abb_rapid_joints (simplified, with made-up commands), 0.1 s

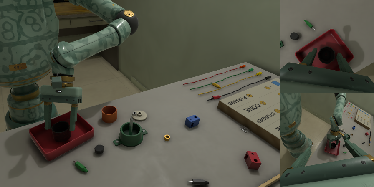R joints 68 36 -42 103 -106 108 -110, 435 -84 294, -19 72 -66, 72 56 41, 110. L joints 72 34 -92 107 -155 70 28, 496 66 49, 42 -29 -86, -58 -82 -1, 65. Torso joints 366. Base. Camera 1016 7 484, -70 46 -54, 52 85 5
T_ROB_R: MoveAbsJ [67.9,36.4,-42.4,102.6,-105.8,107.7,-109.7], v10, fine, tool0;
T_ROB_R: g_MoveTo 110.0;
T_ROB_L: MoveAbsJ [72.5,34.1,-91.7,107.1,-155.0,70.1,27.8], v10, fine, tool0;
T_ROB_L: g_MoveTo 64.6;
Set_torso [365.8];
Set_base [0.0,0.0,0.0];

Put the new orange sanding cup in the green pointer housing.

T_ROB_L: MoveAbsJ [74.3,34.6,-91.1,108.6,-153.7,72.0,27.1], v80, fine, tool0;
Set_base [-0.1,-0.1,0.0];
